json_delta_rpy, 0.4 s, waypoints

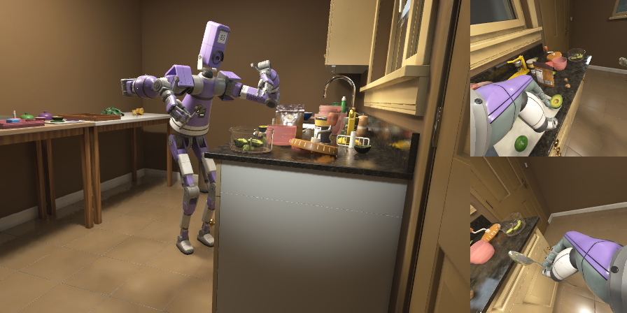R 569 -392 997, 48 64 -61, 65 -72 -25, 0, tips 15 40 124, 21 53 126, 5 54 125, -13 51 121. L 490 109 1112, -5 -42 -91, -99 12 -1, 15, tips 15 -26 124, 15 -68 125, 6 -43 74, -10 -40 66. Base. Camera 1826 -1089 1099, -78 60 -19, 61 79 4

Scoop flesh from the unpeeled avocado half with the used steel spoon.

{"right": {"position": {"x": 6.5, "y": 61.2, "z": 13.1}, "rotation": {"roll": 17.6, "pitch": -2.3, "yaw": 1.2}, "thumb": {"thumb_x": -0.4, "thumb_y": 9.5, "thumb_z": -3.2}, "index": {"index_x": -1.1, "index_y": -7.8, "index_z": -3.1}, "middle": {"middle_x": -0.4, "middle_y": -1.1, "middle_z": -0.5}, "ring": {"ring_x": 0.4, "ring_y": -1.9, "ring_z": -0.9}}, "left": {"position": {"x": -0.1, "y": 0.1, "z": -0.3}, "thumb": {"thumb_x": 0.0, "thumb_y": -0.2, "thumb_z": 0.0}, "index": {"index_x": 0.7, "index_y": 0.2, "index_z": -0.1}, "middle": {"middle_x": -0.1, "middle_y": 0.1, "middle_z": 0.4}, "ring": {"ring_x": 0.0, "ring_y": 0.8, "ring_z": -0.5}}, "base": {"forward": 0.1, "left": -0.1, "turn_left": 0.0}}
